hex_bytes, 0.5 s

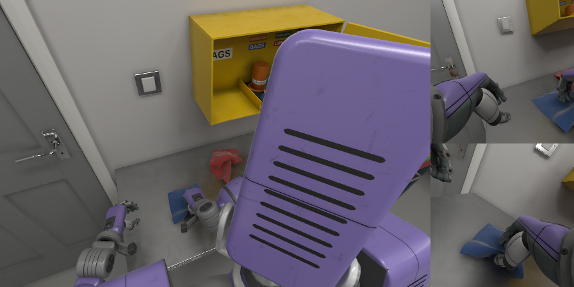R -81 793 455, -15 97 19, -37 -24 90, 25, tips 15 27 124, 21 67 127, 4 67 126, -13 69 123. L -259 732 387, 25 82 52, 34 42 -84, 25, tips 15 -26 125, 21 -66 125, 4 -67 125, -13 -66 122. Base. Camera 824, 1 70 71, 100 -2 0

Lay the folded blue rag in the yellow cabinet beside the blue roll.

7FF8047D98008008009448038118028088007FA7FE81C7FE80281D7F5800800800800800800BDC800800800800800800800800800800800800800800800
